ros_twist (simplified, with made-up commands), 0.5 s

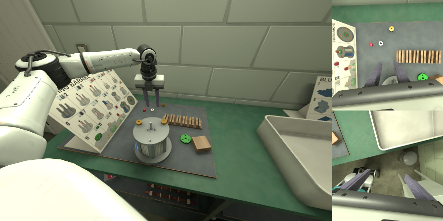R 383 -348 290, 0 0 -100, 0 -100 0, 128. L 529 376 143, 14 8 -99, 49 -87 0, 42. Head 32 38. Camera 143 46 491, 67 42 -62, 53 -85 0

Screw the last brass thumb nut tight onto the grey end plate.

right_twist: {linear: {x: 0.000, y: 0.000, z: 0.000}, angular: {x: 0.00, y: 0.00, z: 0.00}}
right_gripper: {position: 0.128}
left_twist: {linear: {x: 0.215, y: 0.065, z: -0.072}, angular: {x: 0.11, y: -0.19, z: 0.13}}
left_gripper: {position: 0.042}
head: {pan: 0.00, tilt: 0.00}
